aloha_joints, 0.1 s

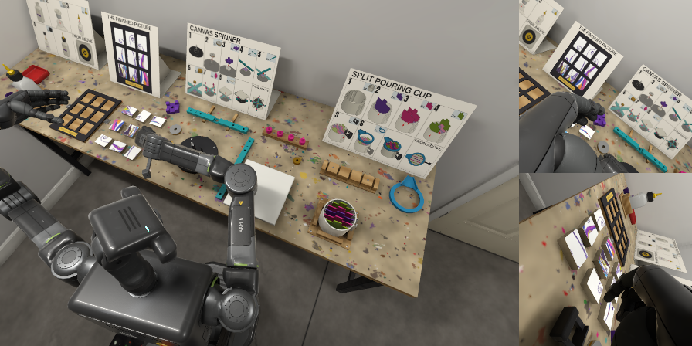R joints 109 -10 -88 73 60 -49 2, 570 266 71, 56 3 -83, 11 99 11, 40, tips 15 9 124, 15 84 125, 6 43 75, -10 40 66, -22 39 60. L joints 93 69 -5 105 90 -101 90, 446 366 381, 42 -78 -47, -84 -53 13, 96, tips 15 12 123, 21 -106 124, 4 -106 125, -13 -107 122, -28 -104 102. Torso joints 143. Camera 99 -282 899, 45 12 -88, 23 -97 -2
[1.619, 1.198, -0.093, 1.829, 1.572, -1.771, 1.572, 1.00, 0.015, 0.012, 0.123, 0.021, -0.106, 0.124, 0.004, -0.106, 0.125, -0.013, -0.107, 0.122, -0.028, -0.104, 0.102, 1.904, -0.176, -1.544, 1.270, 1.049, -0.855, 0.040, 0.41, 0.015, 0.009, 0.124, 0.015, 0.084, 0.125, 0.006, 0.043, 0.075, -0.010, 0.040, 0.066, -0.022, 0.039, 0.060, 0.143]

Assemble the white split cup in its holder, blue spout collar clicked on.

[1.618, 1.198, -0.092, 1.829, 1.573, -1.771, 1.572, 1.00, 0.015, 0.012, 0.123, 0.021, -0.106, 0.124, 0.004, -0.106, 0.125, -0.013, -0.107, 0.122, -0.028, -0.104, 0.102, 1.865, -0.172, -1.565, 1.282, 0.998, -0.837, 0.067, 0.41, 0.015, 0.009, 0.124, 0.016, 0.084, 0.125, 0.006, 0.043, 0.074, -0.010, 0.040, 0.065, -0.022, 0.039, 0.060, 0.143]
